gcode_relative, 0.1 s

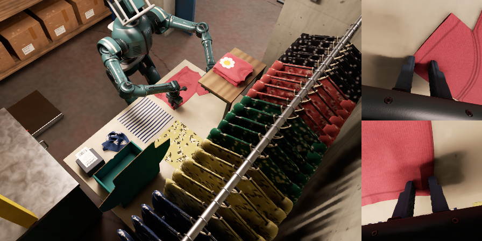R 477 -87 14, 0 1 -100, 100 -1 0, 23. L 562 181 14, 0 0 -100, -100 0 0, 23. Base. Camera 1178 -892 1501, -33 42 -84, 76 65 3

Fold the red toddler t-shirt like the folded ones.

T1 G91 G1 X-0.7 Y0.9 Z-0.9 A0.0 B0.0 C0.0 S17.7
T2 G91 G1 X-1.4 Y-0.2 Z-0.1 A0.0 B0.0 C0.0 S17.0
